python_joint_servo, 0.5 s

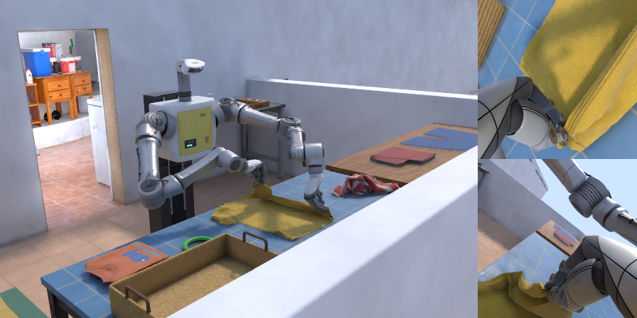R joints 43 40 -46 127 79 -50 -14, 492 43 121, 1 43 -90, 0 90 43, 0, tips 17 43 135, 25 52 135, 7 53 137, -11 51 131. L joints 77 27 -71 64 77 -66 -49, 808 86 62, 34 40 -85, 1 90 43, 0, tips 17 -44 135, 24 -56 136, 6 -53 137, -11 -51 132. Torso joints 672. Base. Camera 1850 -1432 810, -68 68 -28, 71 70 -3
right.servo_j([0.752, 0.705, -0.801, 2.211, 1.376, -0.869, -0.253])
right.gripper.move(0.000)
right.move_thumb(0.017, 0.043, 0.135)
right.move_index(0.025, 0.052, 0.135)
right.move_middle(0.007, 0.053, 0.137)
right.move_ring(-0.011, 0.051, 0.131)
left.servo_j([1.343, 0.477, -1.235, 1.117, 1.349, -1.145, -0.858])
left.gripper.move(0.000)
left.move_thumb(0.017, -0.044, 0.135)
left.move_index(0.024, -0.056, 0.136)
left.move_middle(0.006, -0.053, 0.137)
left.move_ring(-0.011, -0.051, 0.132)
torso.move(0.672)
base.move(0.000, 0.000, 0.000)

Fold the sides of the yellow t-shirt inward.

right.servo_j([0.573, 0.814, -0.692, 2.164, 1.664, -0.782, -0.625])
right.move_thumb(0.022, 0.081, 0.114)
right.move_index(0.019, 0.031, 0.125)
right.move_middle(0.005, 0.040, 0.129)
left.servo_j([1.380, 0.349, -1.303, 0.989, 1.290, -1.192, -0.837])
left.move_thumb(0.023, -0.082, 0.115)
left.move_index(0.020, -0.036, 0.125)
left.move_middle(0.005, -0.039, 0.129)
